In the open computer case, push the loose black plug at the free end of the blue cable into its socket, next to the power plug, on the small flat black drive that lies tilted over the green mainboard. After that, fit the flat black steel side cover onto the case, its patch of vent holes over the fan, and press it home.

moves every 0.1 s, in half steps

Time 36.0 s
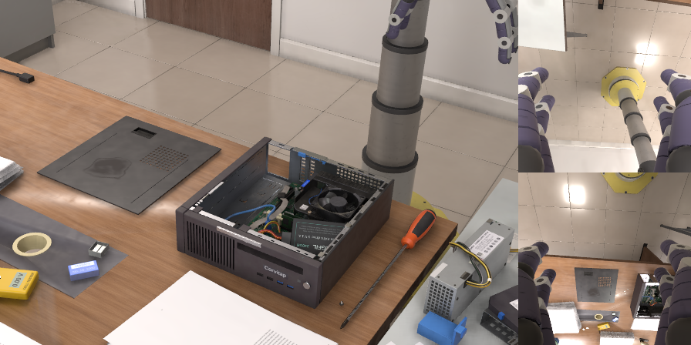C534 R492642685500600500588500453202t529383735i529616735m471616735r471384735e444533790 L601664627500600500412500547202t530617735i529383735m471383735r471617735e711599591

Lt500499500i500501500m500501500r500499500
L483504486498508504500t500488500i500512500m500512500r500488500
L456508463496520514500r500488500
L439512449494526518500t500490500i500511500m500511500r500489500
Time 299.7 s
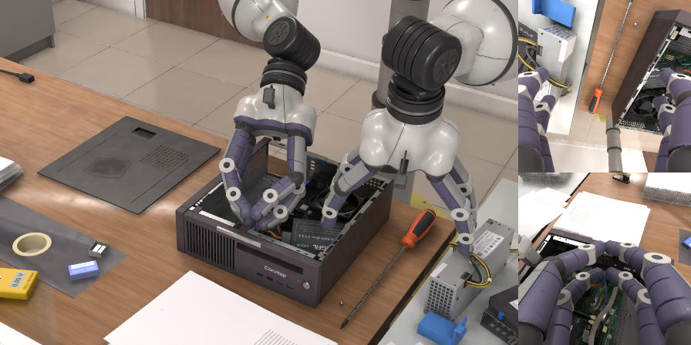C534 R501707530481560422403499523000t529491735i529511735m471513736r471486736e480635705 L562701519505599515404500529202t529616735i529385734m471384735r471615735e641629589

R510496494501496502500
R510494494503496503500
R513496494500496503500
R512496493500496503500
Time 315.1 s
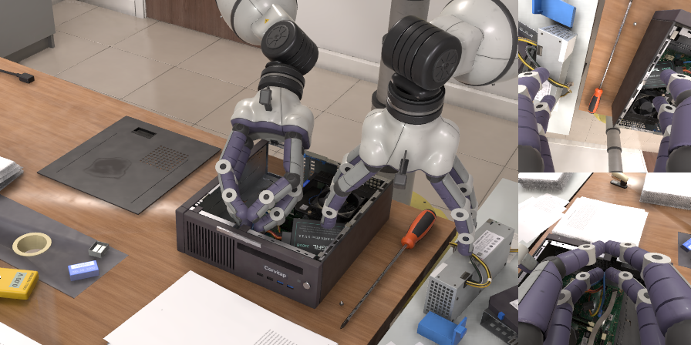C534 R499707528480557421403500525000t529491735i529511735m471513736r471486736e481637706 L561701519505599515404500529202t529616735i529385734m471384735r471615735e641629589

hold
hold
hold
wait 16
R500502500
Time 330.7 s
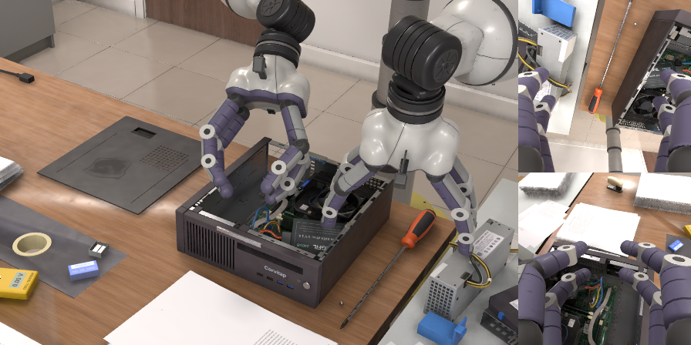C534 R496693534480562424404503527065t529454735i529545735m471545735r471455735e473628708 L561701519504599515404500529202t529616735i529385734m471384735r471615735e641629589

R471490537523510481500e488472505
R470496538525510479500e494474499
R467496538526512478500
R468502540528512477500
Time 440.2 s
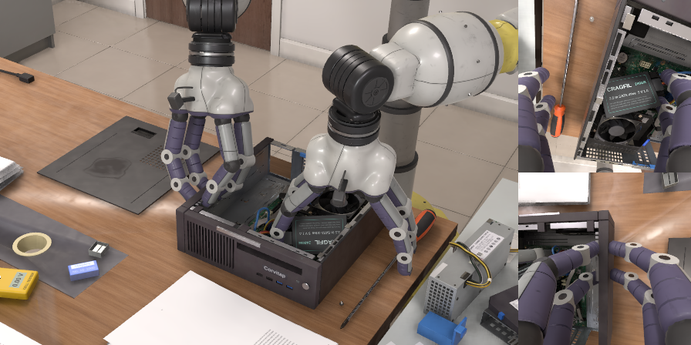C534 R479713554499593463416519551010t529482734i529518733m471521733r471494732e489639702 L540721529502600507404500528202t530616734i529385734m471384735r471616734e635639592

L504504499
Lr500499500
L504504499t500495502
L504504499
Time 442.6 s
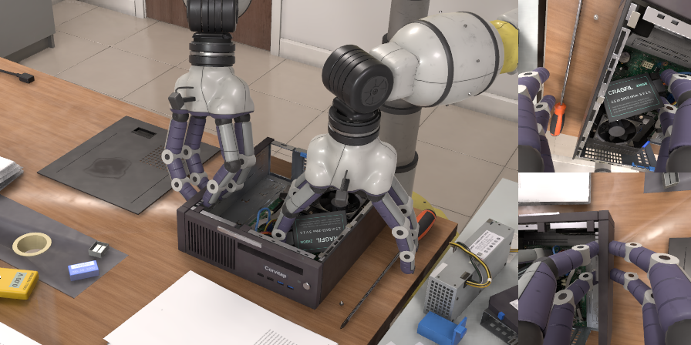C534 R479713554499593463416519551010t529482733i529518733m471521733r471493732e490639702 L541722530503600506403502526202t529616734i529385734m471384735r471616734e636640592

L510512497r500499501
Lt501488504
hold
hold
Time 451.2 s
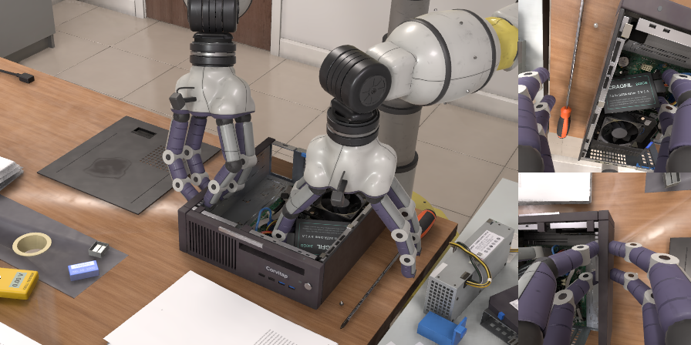C534 R480713554499593463416519551010t529482733i529518732m471521733r471493733e490639702 L542721527505600505405503531202t529618734i529385734m471384735r471615734e633638593

Lt500482506
L512510498
L514510498499500490500t499482506
L519512497498500488500t499482505
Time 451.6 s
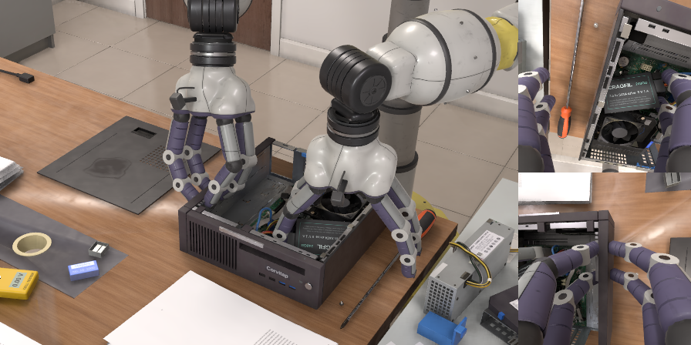C534 R480713554499593463416519551010t529482733i529518732m471521733r471493733e490639702 L542721527505600505405503531202t530618734i529385734m471384735r471615734e633638593

L520514499498498488500t499481505e485510507
L520514499498498488500t499480506e484506506
L519514497t499479506e481502505
Lt499477506
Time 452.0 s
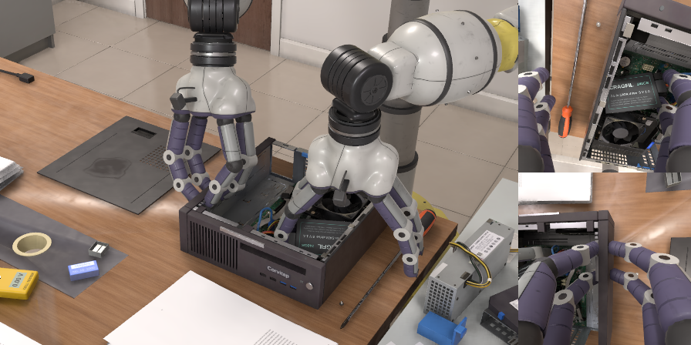C534 R480713554500593463416519550010t529482734i529518732m471520733r471493733e490639702 L543721527506600504405504531202t529619733i529385734m471384735r471615734e634639593

L516514497
Lt500476506
Rt501535480i499462480m499464482r499524488 Lt500476507
L510512497499500490500t500475507
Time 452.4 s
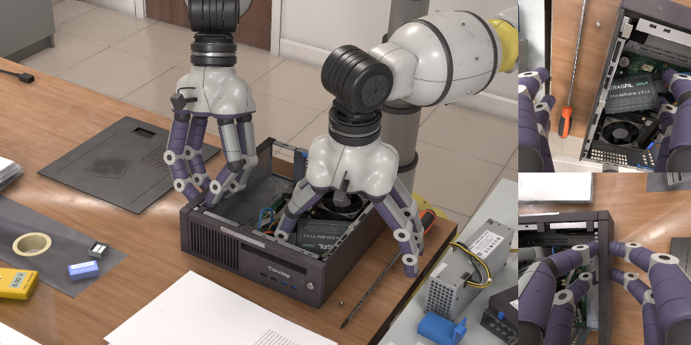C534 R480713554500593463416519550010t529482734i529518732m471520733r471493733e490639702 L543721527505600505405504531202t530618734i529385734m471384735r471615734e634639593

L506508498501500492500
L503508497499500493500t499476506
L502506496499500493500
L502504496501500494500
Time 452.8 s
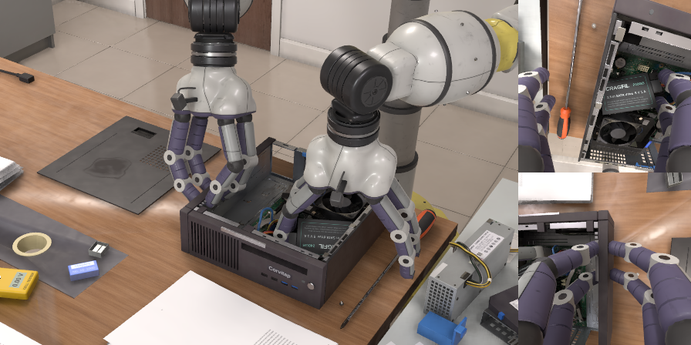C534 R481713554500593463416519550010t529482734i529518732m471520733r471493733e490639702 L541721527504600506405502532201t529611736i529385734m471384735r471615735e632639593

L502502496501500494500t500481505r500501500
L502502496499500496500t500484504
L500502497499500496500t500487503
L502502499500500497500t500490503
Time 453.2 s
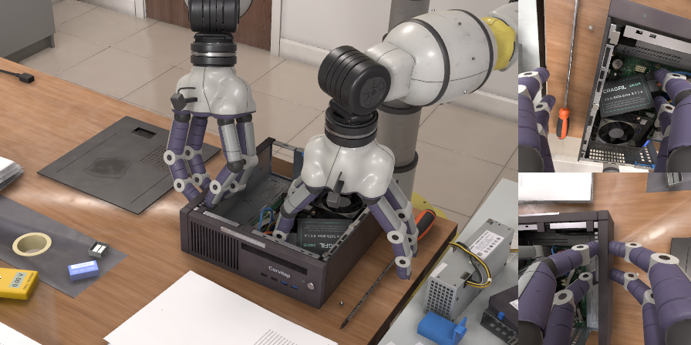C534 R480713554500593463416519550010t529482734i529518732m471520733r471493733e490639702 L540720527504600506406501533196t529606737i529385734m471384735r471615735e630638594

L500500500499500498500t500493502r500501500
L499500498t500495501
L499500498499500498500t500497501r500501500
Lt500499500
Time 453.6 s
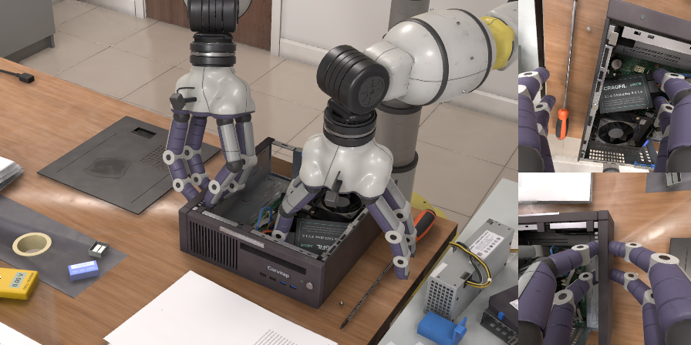C534 R480713554499593463416519550010t529482733i529518732m471521733r471493733e490639702 L539720526503600506406501533193t529604738i529385734m471384735r471616735e630638594

Lt500504499
Lt500506498r500499500
Lt500507498
Lt500507498
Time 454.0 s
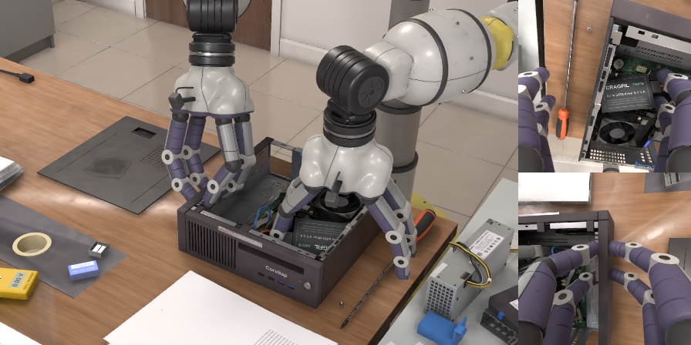C534 R479713554499593463416519550010t529482733i529518732m471521733r471493732e489639702 L539720526504600506406501533200t529611736i529385734m471384735r471615735e629638594

Lt500505498
Lt500503499
hold
L498500501
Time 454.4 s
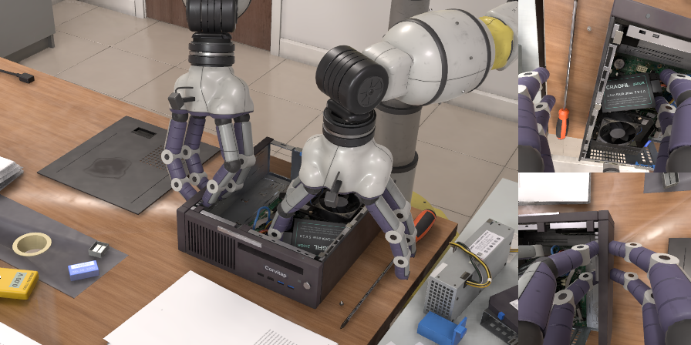C534 R479713554499593463416519551010t530482733i529518732m471521733r471493732e489639702 L539720526504600506406502533202t529615735i529385734m471384735r471615735e629638594

L500500503
L500502503
L500502503
L500502503
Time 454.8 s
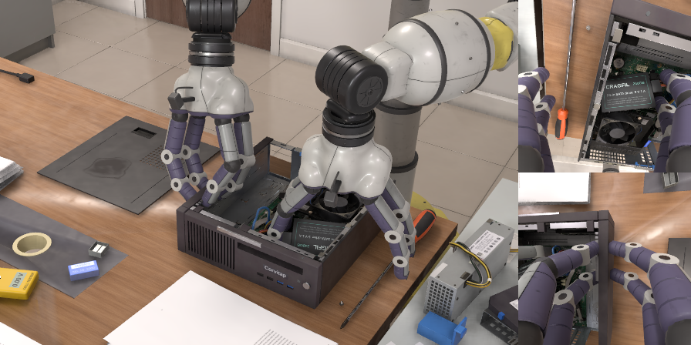C534 R479713554499593463416519551010t530482733i529518732m471521733r471493732e489639702 L539721527504600506406501533202t529615735i529385734m471384735r471615735e629638594

Lt500501500
hold
hold
L500502503
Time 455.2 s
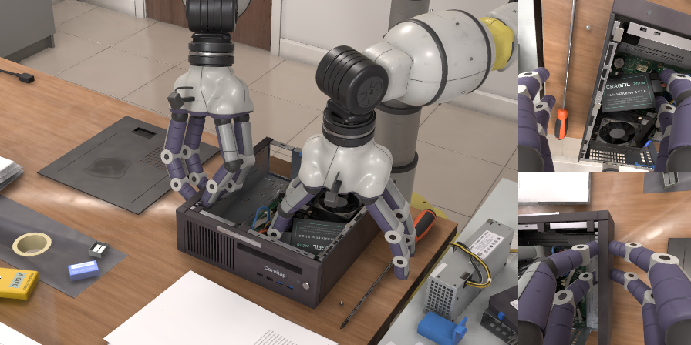C534 R479713554499593463416519551010t530482733i529518732m471521733r471493732e489639702 L539721527503600506406501533202t529616735i529385734m471384735r471615735e630638594

hold
L500502503
L498502501
hold
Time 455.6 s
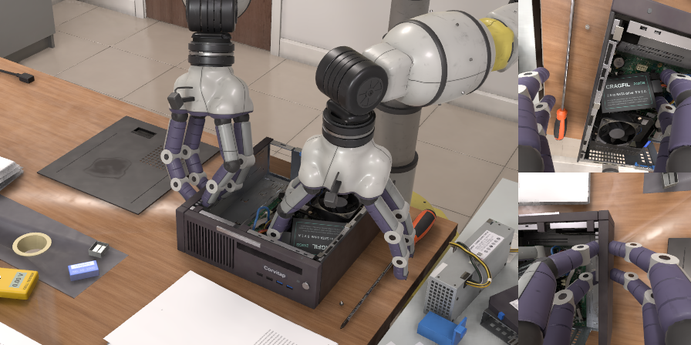C534 R479713554499593463416519551010t530482733i529518732m471521733r471493732e489639702 L539721527503600506406501533202t529616735i529385734m471384735r471615735e630638594

L498502501
L497500503t501500499
L497500503
hold
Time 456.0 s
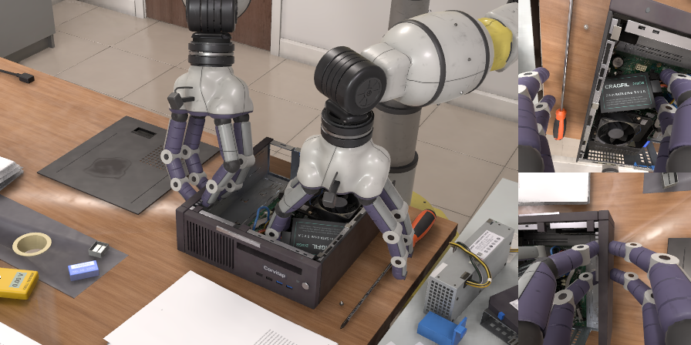C534 R479713554499593463416519551010t530482733i529518732m471521733r471493732e489639702 L538721527503600506406501533202t530615734i529385734m471384735r471615735e629638594

Lt500501500
L500500500
Lt499500500r500501500
hold
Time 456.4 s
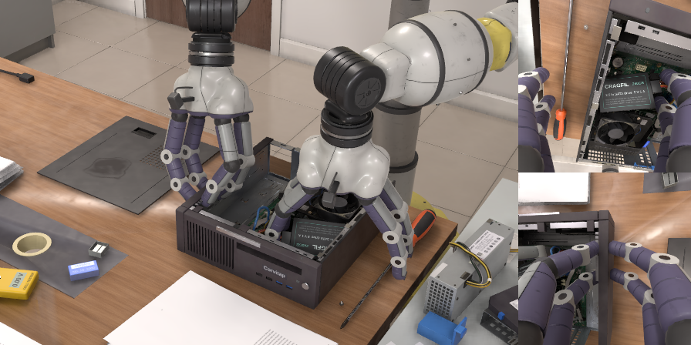C534 R479713554499593463416519551010t530482733i529518732m471521733r471493732e489639702 L538721527503600506406501533202t530615734i529385734m471384735r471615735e629638594

L500500500
L502500499
L503500497r500500499
L503500497t500500501
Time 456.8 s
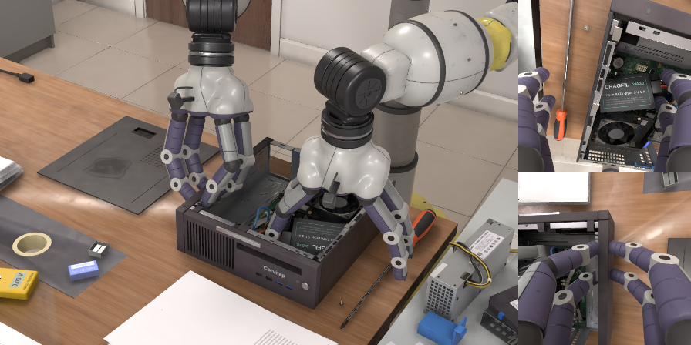C534 R479713554499593463416519551010t530482733i529518732m471521733r471493732e489639702 L539721527504600506406501533202t529616734i529385734m471384735r471615734e629638594

L503500497
L502498499
Lr500500501
L500496500t500498500
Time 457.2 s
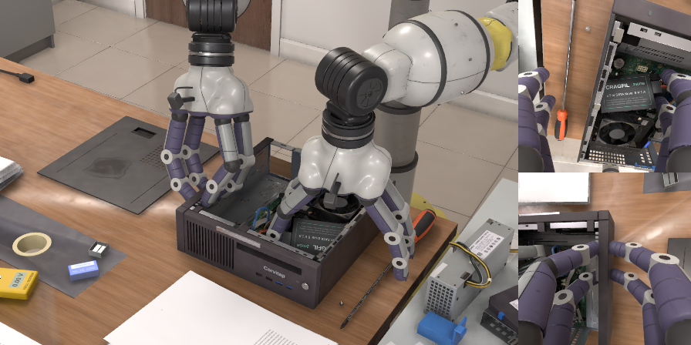C534 R479713554499593463416519551010t530482733i529518732m471521733r471493732e489639702 L539721527504600506406501533202t529616735i529385734m471384735r471616734e629638594

L500496500
L500494500
L498496501
L498496501
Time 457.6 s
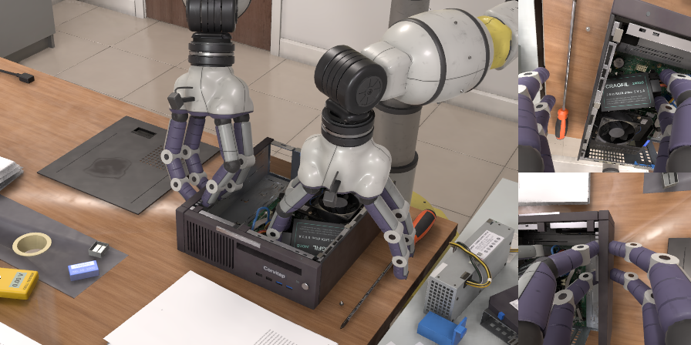C534 R479713554499593463416519551010t530482733i529518732m471521733r471493732e489639702 L539720527504600506406502533202t529614735i529385734m471384735r471615735e628637594

L498496501t500501500
L498494501
hold
hold
hold
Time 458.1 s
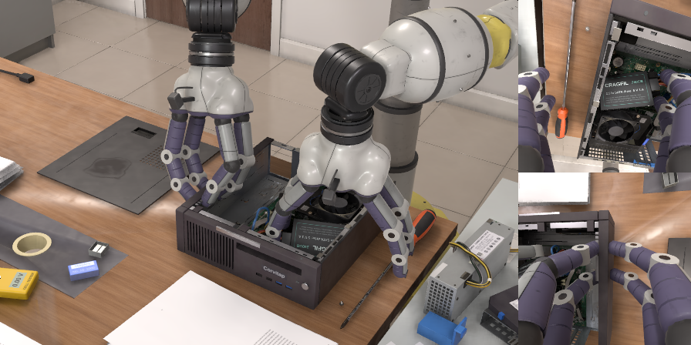C534 R479713554499593463416519551010t530482733i529518732m471521733r471493732e489639702 L538720527504600506406502533202t529616735i529385734m471384735r471615735e628637594

L500500503500498500500
L501500504500496500500
L502500506500496500500
L502500506500496500500
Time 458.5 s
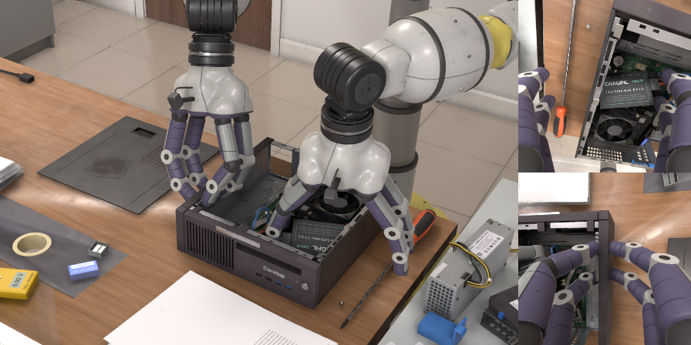C534 R479713554499593463416519551010t530482733i529518732m471521733r471493732e489639702 L539720528504600506405502531202t529615735i529385734m471384735r471615735e629638594

L501502507500496500500
L501502504500496500500
L501502504503494500500
L502500506503494500500
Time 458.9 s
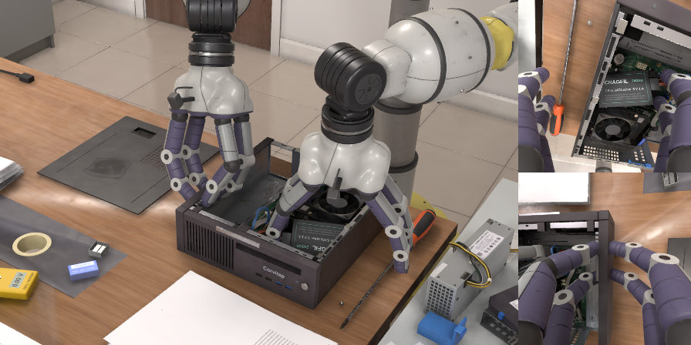C534 R479713554499593463416519551010t530482733i529518732m471521733r471493732e489639702 L539720529503600507404501527202t529616735i529385734m471384735r471615735e630638594

L502500506500496500500
L501500504
L503500503
L504500505
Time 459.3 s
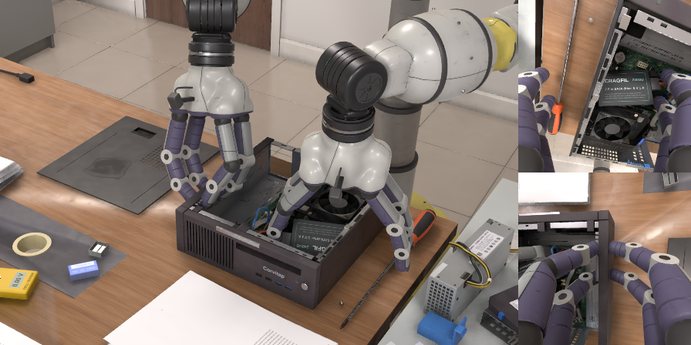C534 R479713554499593463416519551010t530482733i529518732m471521733r471493732e489639702 L539720529503600506403502526202t529616734i529385734m471384735r471615735e632639593

L505500503t500499500
L507500502
L506500501502500499500
L506500501r500499500
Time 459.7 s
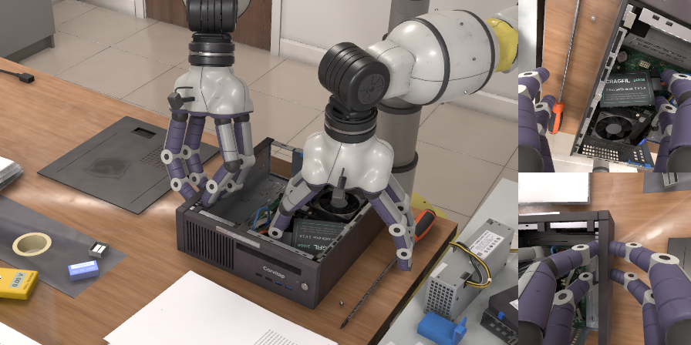C534 R479713554499593463416519551010t530482733i529518732m471521733r471493732e489639702 L540720530503600507403502525202t530617734i529385734m471384735r471616735e633639593

Lt500497501
hold
Lt500496502r500499500
hold
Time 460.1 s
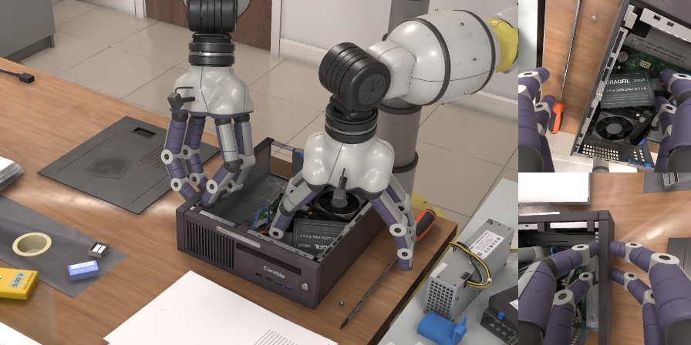C534 R479713554499593463416519551010t530482733i529518732m471521733r471493732e489639702 L540720530503600507403501525202t530616734i529385734m471384735r471616734e633639593

Lr500498500
L503500500t500496501
hold
hold
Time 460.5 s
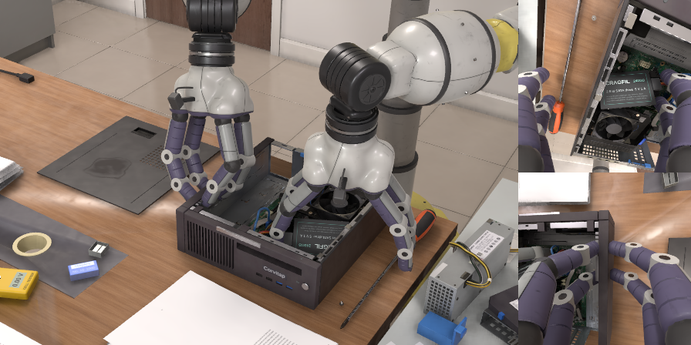C534 R479713554499593463416519551010t530482733i529518732m471521733r471493732e489639702 L540720530503600507403501525202t530616735i529385734m471384735r471615734e633639593

L504500502
L506500501
L507502499499502498500
Lr500498501
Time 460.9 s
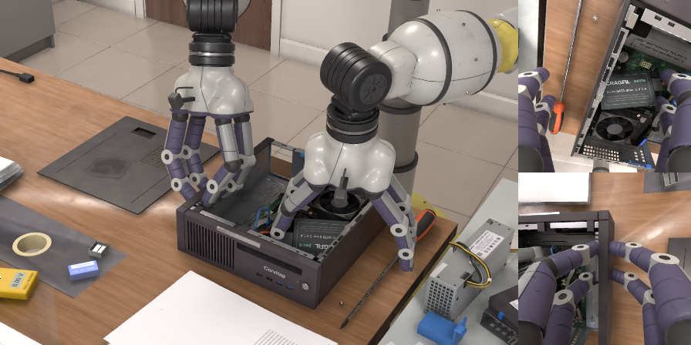C534 R479713554499593463416519551010t530482733i529518732m471521733r471493732e489639702 L541721530503600506403501525202t530616734i529385734m471384735r471616734e634639593

L507502499500502497500
hold
Lt499495502
hold
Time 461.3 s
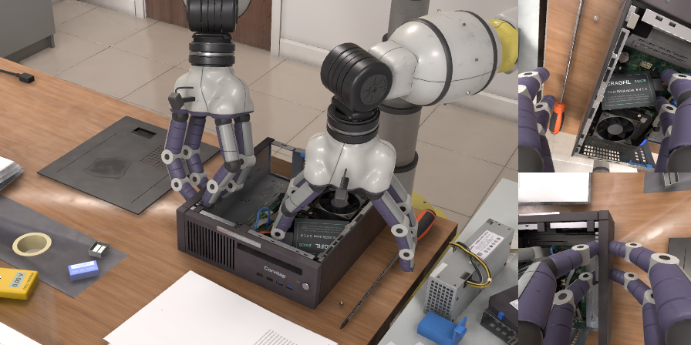C534 R479713554499593463416519551010t530482733i529518732m471521733r471493732e489639702 L541721530503600506403502525202t529617734i529385734m471384735r471616734e634639593

Lr500497502
hold
L506502501499502496500t500494502
L504500499499502493500
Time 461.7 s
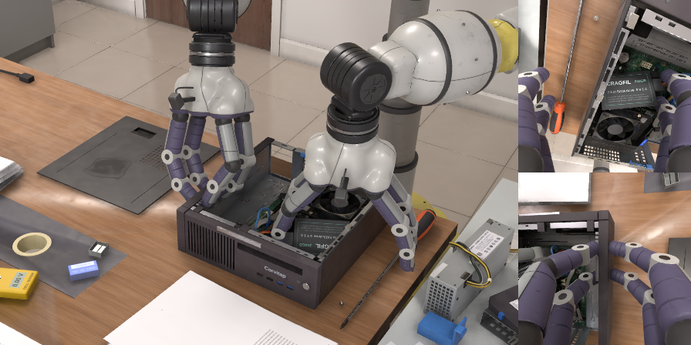C534 R479713554499593463416519551010t530482733i529518732m471521733r471493732e489639702 L541721530504600506403502525202t529616734i529385734m471384735r471616735e634639592

L503498500498502491500
L503496500498502488500
L503496500497502487500
L501496502497500487500t500493502r500498500
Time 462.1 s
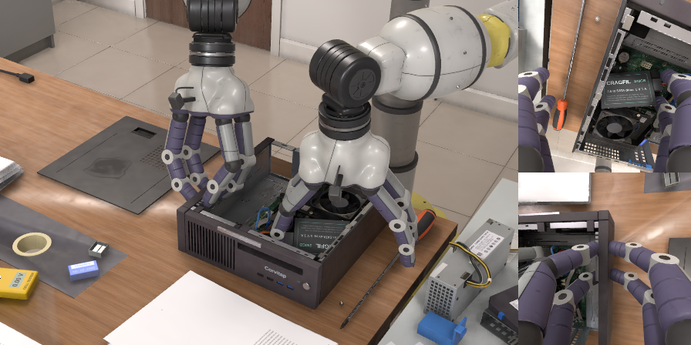C534 R479713554499593463416519551010t530482733i529518732m471521733r471493732e490639702 L541719529509599505403508525202t529616734i529385734m471384735r471615735e630637594

L503496500497500487500
L503498500497502487500
L503496500497502487500
L503498500496500485500t500493502r500499500
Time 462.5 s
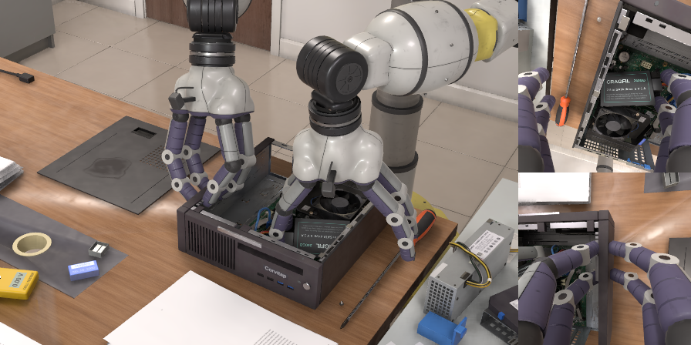C534 R479713554499593463416519551010t530482733i529518732m471521733r471493732e490639702 L541717529515599504404513525202t529616734i529385734m471384735r471615735e624635596

L501498502496500485500
L501498502496502485500
L503500500497502487500t500493503
L504502499498500488500
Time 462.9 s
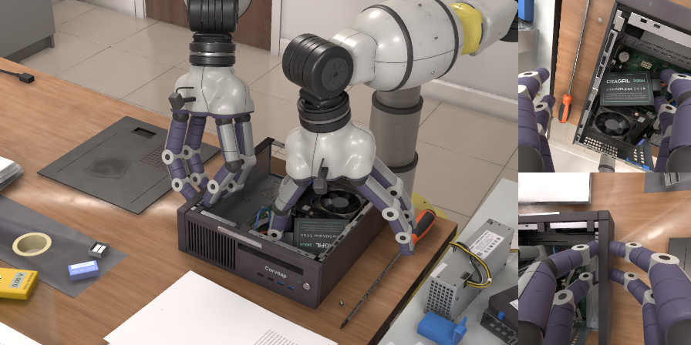C534 R479713554499593463416519551010t530482733i529518732m471521733r471493732e490639702 L540716529520598502405519525202t529616734i529385734m471384735r471614735e618633598

Lr500500501
Lt500492502
hold
Lr500499500
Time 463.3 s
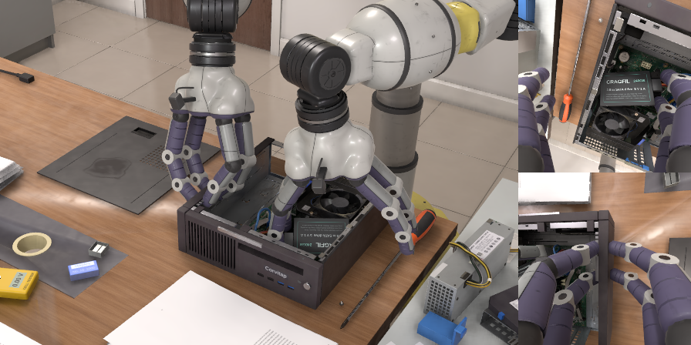C534 R480713554499593463416519551010t530482733i529518732m471521733r471493732e490639702 L540716529521598502405520525202t529616734i529385734m471384735r471615735e616633599

hold
hold
L508504501498500491500
L511506501t501492503
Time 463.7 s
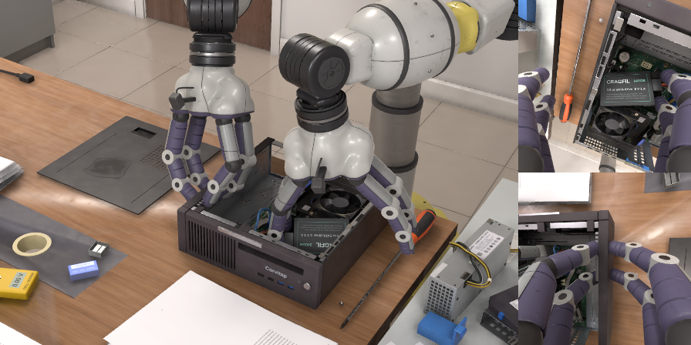C534 R480713554499593463416519551010t530482733i529518732m471521733r471493732e490639702 L540716529522598501405521525202t529616734i529385734m471384735r471615735e616633599

L513508500498500488500
L514508498498500488500r500499500
L512510498498500488500t500490504
L510510499498500488500
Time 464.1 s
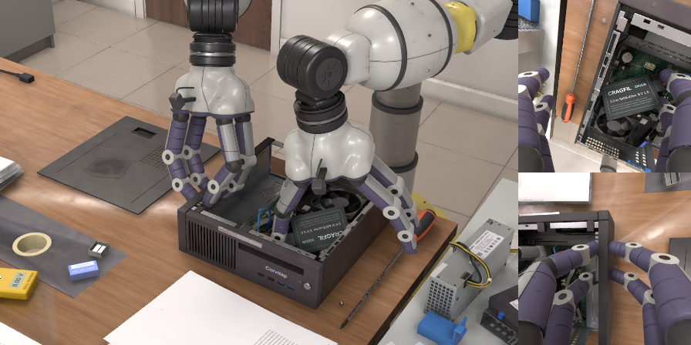C534 R480713554499593463416519551010t530482733i529518732m471521733r471493732e490639702 L541716529524597501406523525202t530615735i529385734m471384735r471617734e615633600

L511508501497500487500
L513510500498500486500r500497501
Rt500535480i501462481m501464482r501524489 L516512500498500486500
L516514500498500486500t500491502r500496502
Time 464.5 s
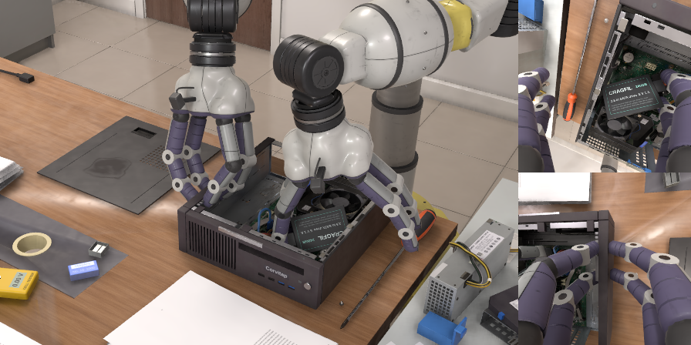C534 R480713554499593463416519551010t529482733i529518732m471520733r471493733e490639702 L541716529526597500406525524202t530617735i529385734m471384735r471617734e613632601

Lr500495502
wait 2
Lt500489504r500494502
hold
Lt500488504r500494502
Lr500494502
hold
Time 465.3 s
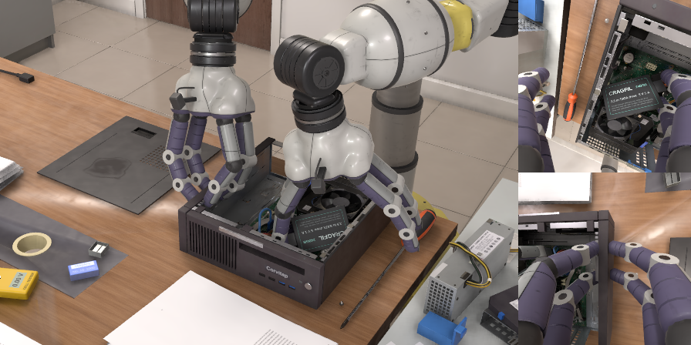C534 R480713554499593463416519551010t529482733i529518732m471520733r471493733e490639702 L542716529526597500406525524202t529616734i529385734m471384735r471616734e613632601

L510514502498500488500t500488504r500494503
L508512501499500490500
L507512502499500493500r500494502
L507510502499500493500
